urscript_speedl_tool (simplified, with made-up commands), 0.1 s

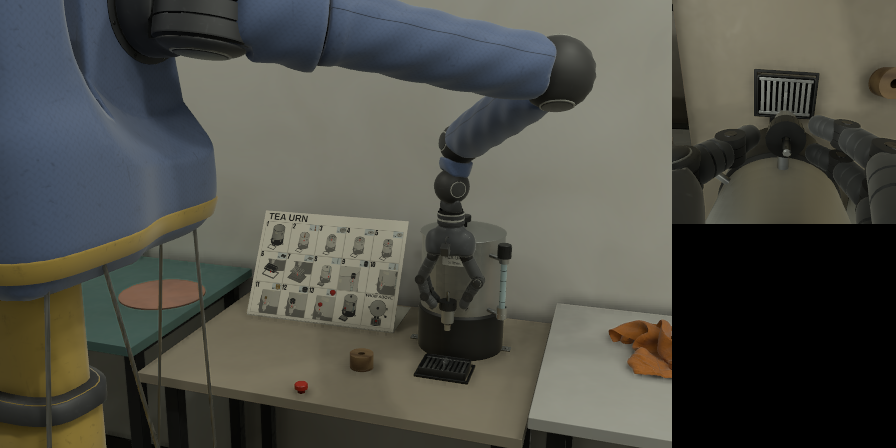R 250 604 1610, 1 100 2, -94 0 35, 46, tips 0 -35 176, 15 33 178, -15 33 178. Base. Camera 779, 0 26 97, 100 1 0

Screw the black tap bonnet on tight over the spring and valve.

speedl(in_tool([0.003, 0.014, -0.001, 0.00, 0.00, 0.00]), a=5)
rq_move(179)
set_thumb([0.000, 0.000, 0.000])
set_index([0.000, 0.000, 0.000])
set_middle([0.000, 0.000, 0.000])
set_base([0.000, 0.000, 0.00])
